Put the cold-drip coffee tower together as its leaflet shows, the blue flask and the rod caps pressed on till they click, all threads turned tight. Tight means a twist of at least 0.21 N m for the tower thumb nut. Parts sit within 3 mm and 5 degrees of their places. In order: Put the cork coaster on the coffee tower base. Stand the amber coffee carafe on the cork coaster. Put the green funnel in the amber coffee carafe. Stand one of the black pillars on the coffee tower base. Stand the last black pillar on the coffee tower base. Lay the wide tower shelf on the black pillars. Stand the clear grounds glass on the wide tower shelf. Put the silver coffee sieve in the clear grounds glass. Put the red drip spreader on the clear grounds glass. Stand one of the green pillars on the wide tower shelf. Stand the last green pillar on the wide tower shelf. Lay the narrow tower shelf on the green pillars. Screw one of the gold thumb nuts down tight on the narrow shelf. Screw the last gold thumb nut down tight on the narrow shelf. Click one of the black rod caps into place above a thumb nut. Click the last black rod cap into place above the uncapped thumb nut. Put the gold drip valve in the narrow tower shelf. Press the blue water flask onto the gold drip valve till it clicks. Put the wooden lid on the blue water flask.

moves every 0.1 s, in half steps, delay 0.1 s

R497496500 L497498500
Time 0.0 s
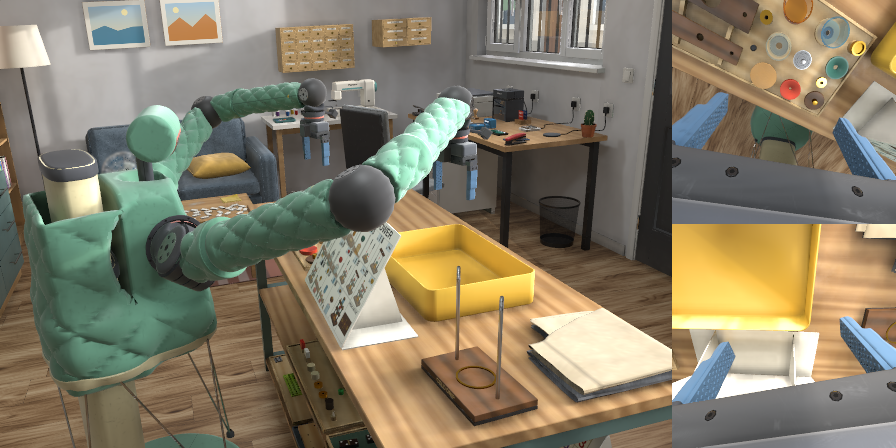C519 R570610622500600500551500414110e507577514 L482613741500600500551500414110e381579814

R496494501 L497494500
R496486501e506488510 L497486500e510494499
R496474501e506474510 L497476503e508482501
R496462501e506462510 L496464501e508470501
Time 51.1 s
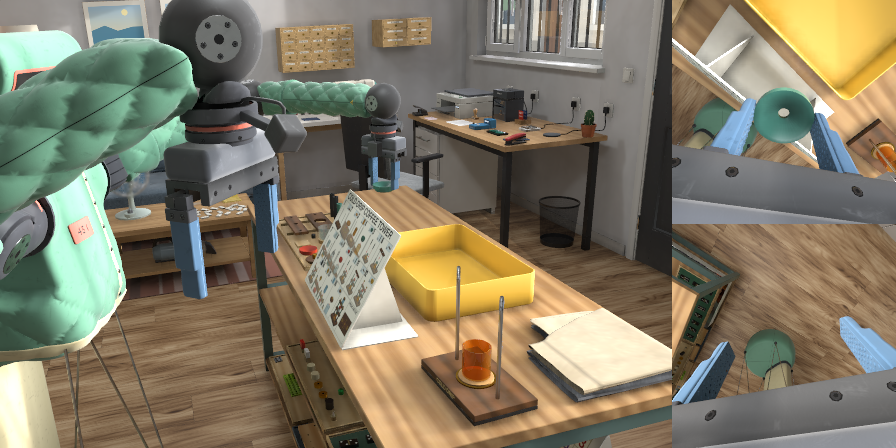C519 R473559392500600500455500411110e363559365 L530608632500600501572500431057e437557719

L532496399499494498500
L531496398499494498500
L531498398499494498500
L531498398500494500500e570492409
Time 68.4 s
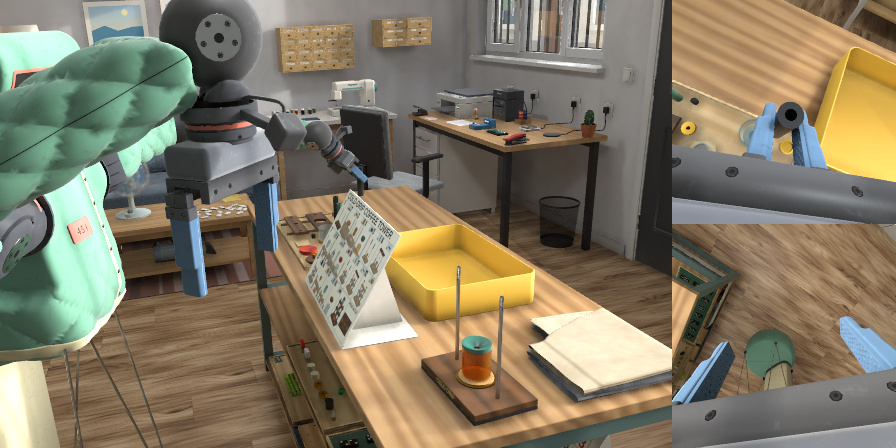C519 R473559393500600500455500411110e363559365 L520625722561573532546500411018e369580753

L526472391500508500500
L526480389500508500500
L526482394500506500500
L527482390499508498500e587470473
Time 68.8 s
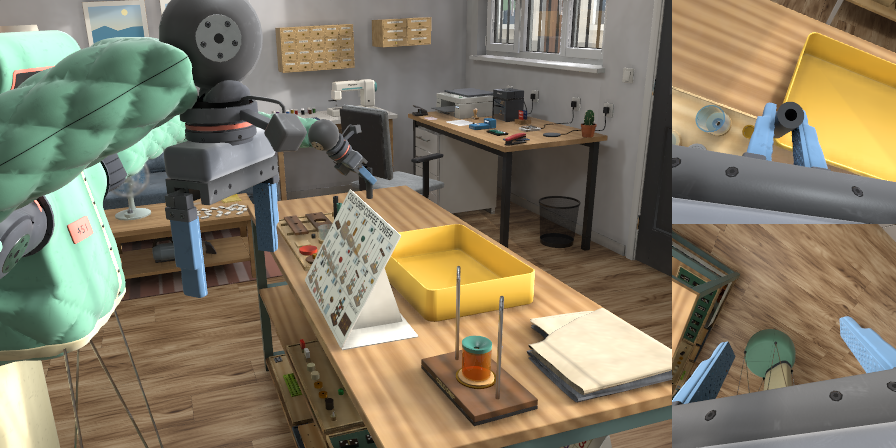C519 R473559393500600500455500411110e363559365 L526620698563572529541500409018e384575750

L526484389499508498500e589468469
L525484390500508500500e591470465
L525484390500508500500e591472462
L526484391500508500500e590472458
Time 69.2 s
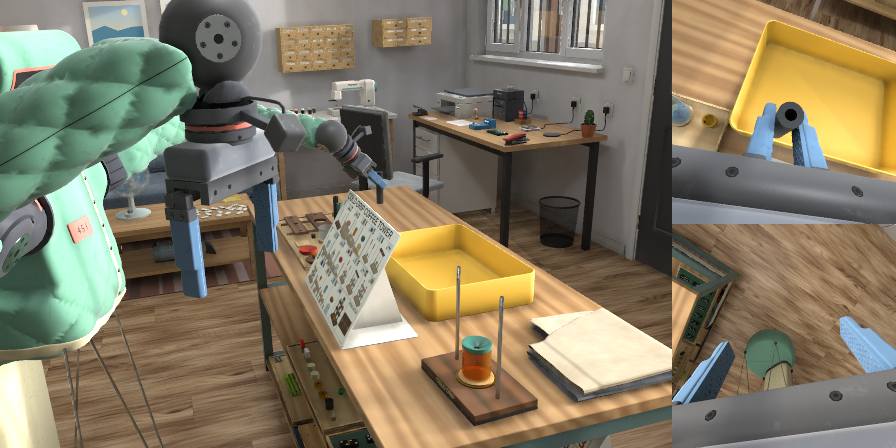C519 R473559392500600500455500411110e363559365 L532617674564572525536500407018e402568744

L526486394498508501500e590472452
L524486396498508501500
L524484393499508498500
L526486391499508498500
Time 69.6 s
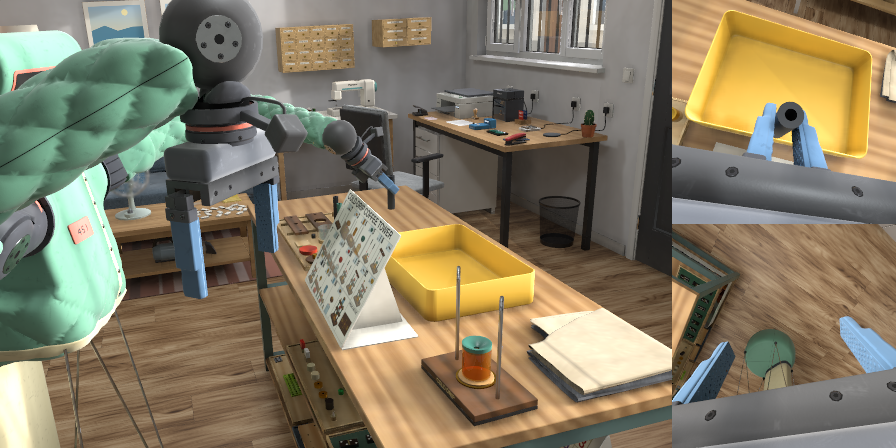C519 R473559392500600500455500411110e363559365 L538614650566573521531500405018e419563734

L526486394500506500500e589476435
L526484394500506500500e587470429
L524482393499508498500
L524484393499508498500
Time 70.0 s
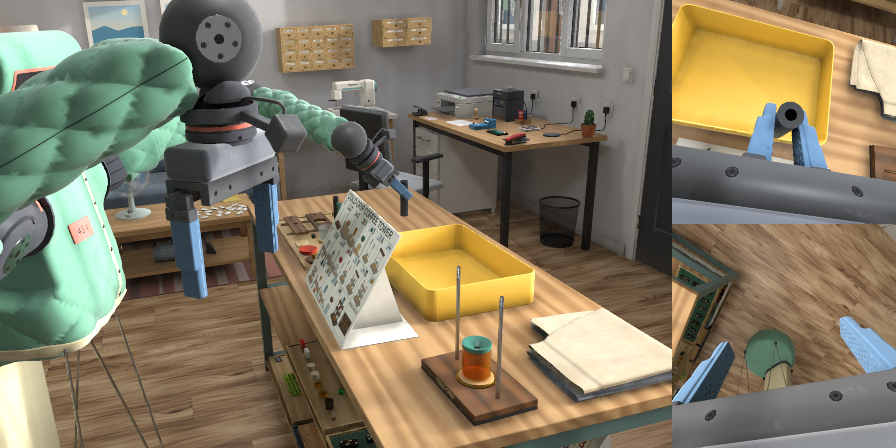C519 R473560392500600500455500411110e363559365 L544612626567573517526500403018e436557720

L524484393500508500500
L524486396500508500500
L526486394499508498500e571486416
L526486394499508498500
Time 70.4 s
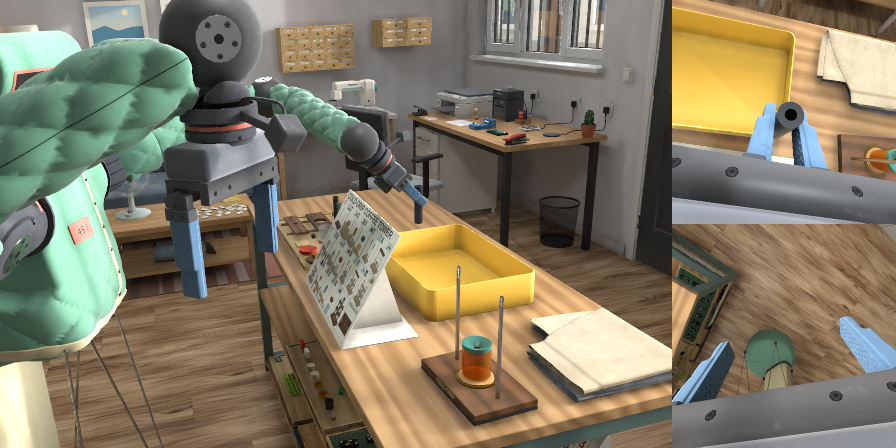C519 R473559392500600500455500411110e363559365 L550609603567573514520500402018e451554705

L524484393500508500500
L524484393500508500500
L523484394499508498500
L525484390499508498500e556496400
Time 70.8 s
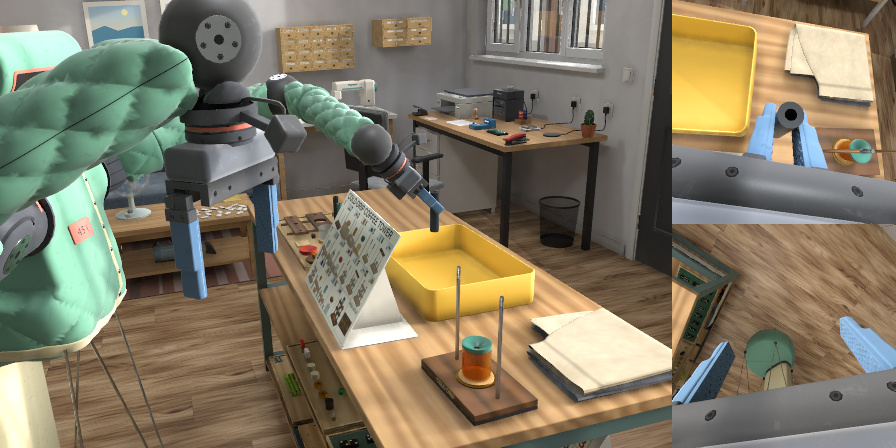C519 R473559392500600500455500411110e363559365 L556607578568573510515500401018e463552686

L524484396500506500500e549492400
L524484393500508500500
L524488393499508498500
L524494393499508498500
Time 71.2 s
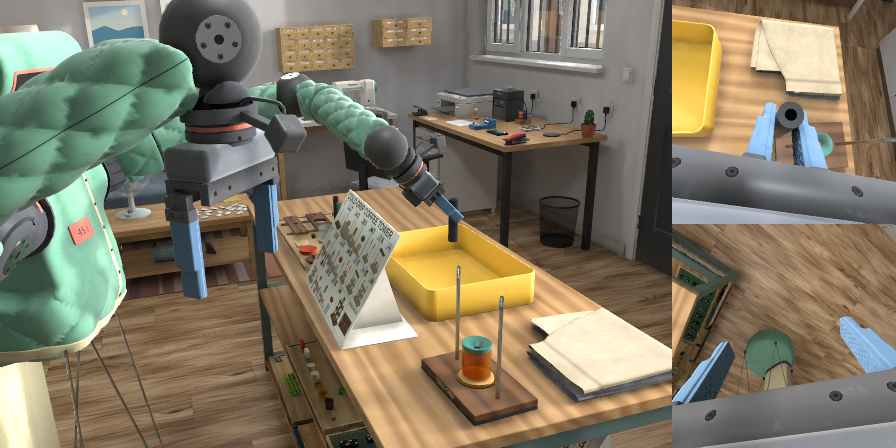C519 R473559392500600500455500411110e363559365 L562604555568573506509500400018e472550666

L526498394499506498500
L524500396499504498500
L524502393
L524502393
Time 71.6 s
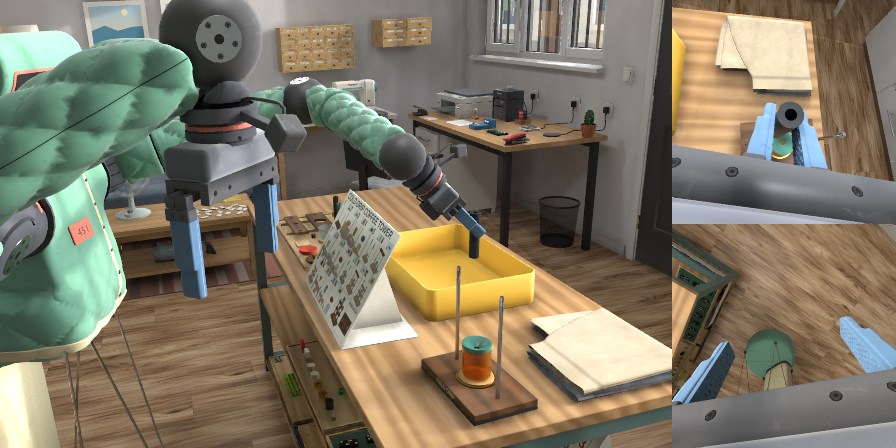C519 R473559392500600500455500411110e363559365 L568605531568573504506499400018e479551645

L522502402
L520504415
L514510439
L509514461
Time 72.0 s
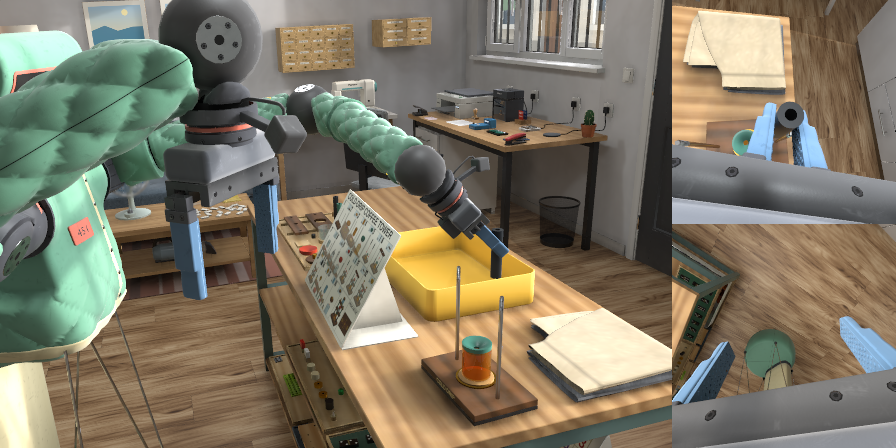C519 R473559392500600500455500411110e363559365 L573607512568573504506499400018e482554625

L504512480
L501510489500502500500
hold
L498500501
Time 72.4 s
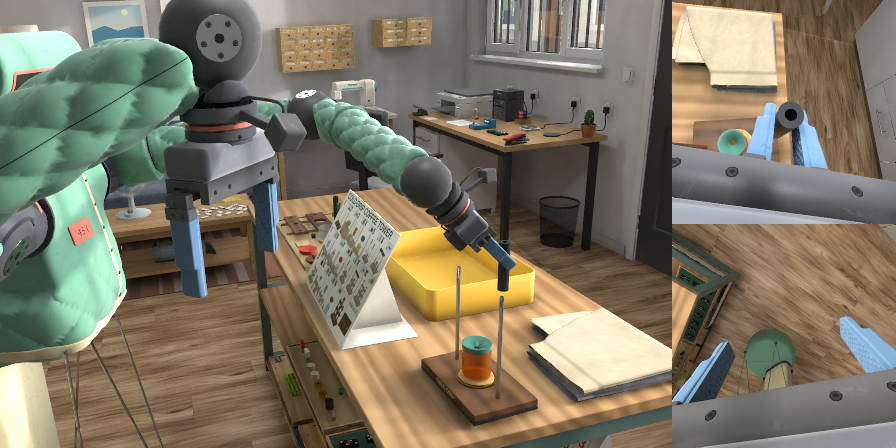C519 R473559393500600500455500411110e363559365 L574610508569573503506499400018e482556622

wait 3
L497496503
L495496504
L495496507
L495496507
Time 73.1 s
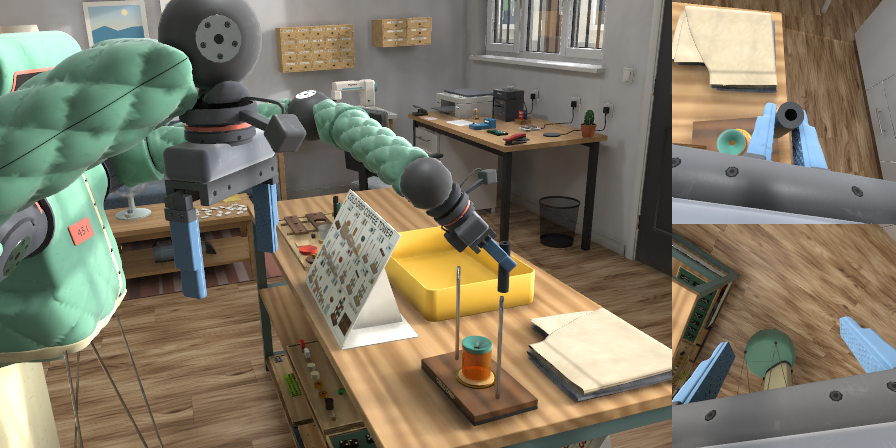C519 R473559392500600500455500411110e363559365 L574610508569573503506499400018e482556622

hold
hold
hold
L497504503
L497510503
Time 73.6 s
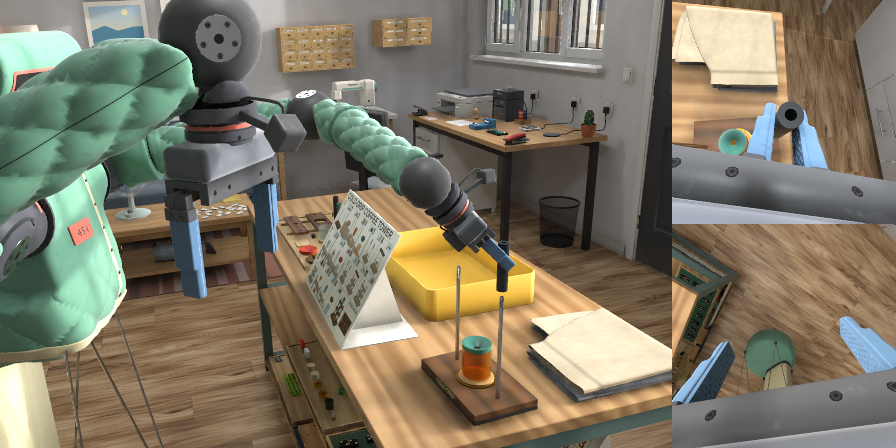C519 R473559392500600500455500411110e363559365 L574610509569573503506499400018e482556622

L497512503
L498510501
L498510501
L497510503
